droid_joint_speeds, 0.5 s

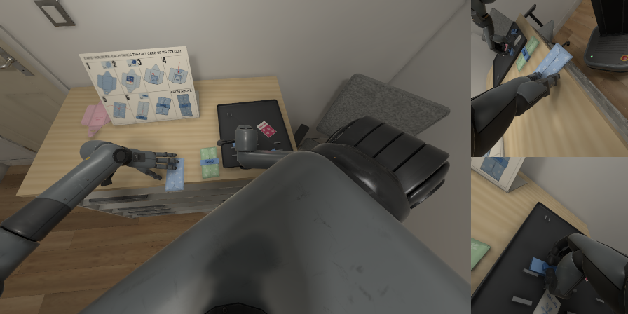R joints -13 49 -36 119 -10 -76 93, 408 -307 874, 0 -1 -100, 75 -66 1, 0, tips 17 35 107, 25 55 108, 6 44 71, -13 40 62. L joints 48 42 -70 91 78 -53 -73, 546 77 875, 34 10 -94, 42 87 24, 47, tips 71 -87 87, 34 -146 93, 6 -156 97, -22 -148 93. Torso joints 795. Base. Camera 99 -38 1530, 36 -28 -89, -61 -79 0

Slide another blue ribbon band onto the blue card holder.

[-0.02, 0.03, 0.06, 0.14, 0.05, -0.10, -0.05, 1.00, 0.000, 0.000, 0.000, 0.000, 0.000, 0.000, 0.000, 0.000, -0.006, 0.000, 0.001, -0.006, 0.00, 0.00, 0.00, 0.00, 0.00, 0.00, 0.00, 0.52, 0.000, 0.000, 0.000, 0.000, 0.000, 0.000, 0.000, 0.000, 0.000, 0.000, 0.000, 0.000, 0.000, 0.000, 0.000, 0.000]
